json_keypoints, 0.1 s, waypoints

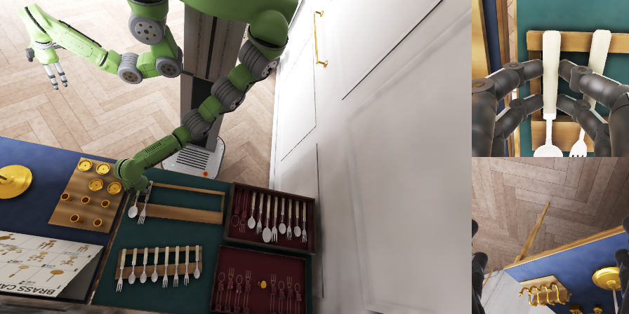R 188 -620 260, 8 -30 -95, 49 84 -23, 126, tips 18 -74 147, 18 74 147, -18 74 147, -18 -74 147. L 512 -149 27, 0 -1 -100, -13 99 -1, 8, tips 19 12 146, 18 -12 146, -18 -12 146, -18 12 146. Base. Camera 767 127 1100, -46 11 -88, -20 95 22
{"right": {"points": [178.7, -584.3, 373.9, 152.6, -681.9, 276.3, 223.6, -558.5, 243.4], "thumb": [18.4, -73.8, 146.7], "index": [18.4, 73.7, 146.7], "middle": [-18.4, 73.7, 146.7], "ring": [-18.4, -73.7, 146.7]}, "left": {"points": [511.9, -147.7, 147.4, 510.0, -134.6, 27.3, 513.8, -162.7, 27.5], "thumb": [18.6, 12.1, 145.9], "index": [18.4, -12.2, 145.9], "middle": [-18.4, -12.0, 145.8], "ring": [-18.4, 12.0, 145.6]}, "base": [0.0, 0.0, 0.000]}

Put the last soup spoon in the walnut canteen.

{"right": {"points": [178.7, -584.0, 374.0, 152.7, -681.8, 276.5, 223.4, -558.4, 243.3]}, "left": {"points": [508.3, -139.3, 161.1, 507.8, -129.1, 41.1, 510.5, -148.9, 41.1], "thumb": [18.6, 1.1, 141.4], "index": [18.4, 3.7, 138.6], "middle": [-18.4, 3.9, 138.6], "ring": [-18.4, -3.2, 139.2]}, "base": [-0.1, -0.5, -0.001]}
